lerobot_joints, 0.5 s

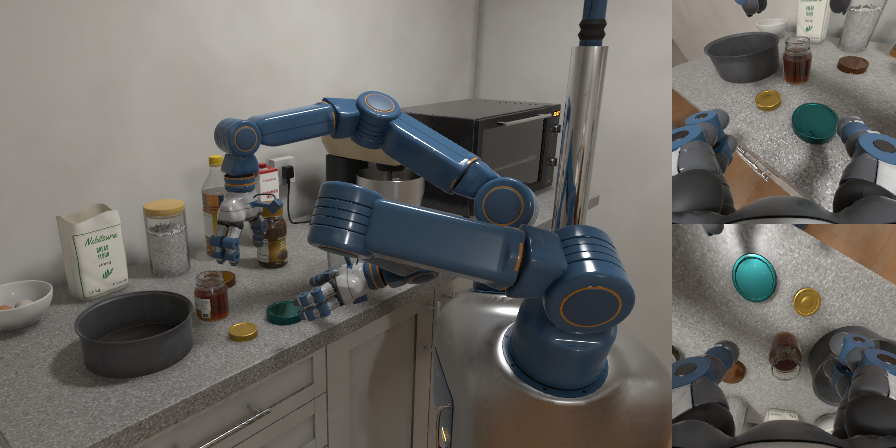R joints 25 50 56 78 -57 84 -29, 556 -162 169, 1 3 -100, 43 90 3, 84, tips 0 -54 116, 15 52 117, -15 53 117. L joints -7 76 43 130 30 -105 40, 417 -124 83, 93 -13 -35, -14 -99 -1, 100, tips 0 62 116, 15 -61 118, -15 -60 117. Torso joints 216. Camera 366 884 551, 0 -95 -31, -100 0 -1
{"right_j1.pos": 24.9, "right_j2.pos": 50.2, "right_j3.pos": 55.9, "right_j4.pos": 77.5, "right_j5.pos": -57.4, "right_j6.pos": 83.6, "right_j7.pos": -28.9, "right_grip.pos": 73, "right_thumb_x.pos": 0.0, "right_thumb_y.pos": -54.4, "right_thumb_z.pos": 115.5, "right_index_x.pos": 15.0, "right_index_y.pos": 52.2, "right_index_z.pos": 117.0, "right_middle_x.pos": -15.1, "right_middle_y.pos": 52.7, "right_middle_z.pos": 117.2, "left_j1.pos": -7.2, "left_j2.pos": 76.0, "left_j3.pos": 43.3, "left_j4.pos": 129.8, "left_j5.pos": 29.9, "left_j6.pos": -104.7, "left_j7.pos": 39.5, "left_grip.pos": 87, "left_thumb_x.pos": 0.0, "left_thumb_y.pos": 61.9, "left_thumb_z.pos": 115.6, "left_index_x.pos": 15.2, "left_index_y.pos": -60.8, "left_index_z.pos": 117.6, "left_middle_x.pos": -15.1, "left_middle_y.pos": -60.3, "left_middle_z.pos": 117.2, "t1.pos": 215.7}

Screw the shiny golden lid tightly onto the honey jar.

{"right_j1.pos": 23.1, "right_j2.pos": 62.2, "right_j3.pos": 56.4, "right_j4.pos": 80.1, "right_j5.pos": -67.2, "right_j6.pos": 79.1, "right_j7.pos": -61.7, "right_grip.pos": 74, "right_thumb_x.pos": 0.0, "right_thumb_y.pos": -54.5, "right_thumb_z.pos": 115.5, "right_index_x.pos": 15.0, "right_index_y.pos": 52.3, "right_index_z.pos": 117.0, "right_middle_x.pos": -14.9, "right_middle_y.pos": 53.0, "right_middle_z.pos": 117.2, "left_j1.pos": -7.4, "left_j2.pos": 76.1, "left_j3.pos": 43.5, "left_j4.pos": 129.6, "left_j5.pos": 30.0, "left_j6.pos": -104.8, "left_j7.pos": 39.5, "left_grip.pos": 87, "left_thumb_x.pos": 0.0, "left_thumb_y.pos": 61.9, "left_thumb_z.pos": 115.5, "left_index_x.pos": 15.2, "left_index_y.pos": -60.9, "left_index_z.pos": 117.5, "left_middle_x.pos": -15.0, "left_middle_y.pos": -60.3, "left_middle_z.pos": 117.2, "t1.pos": 215.7}
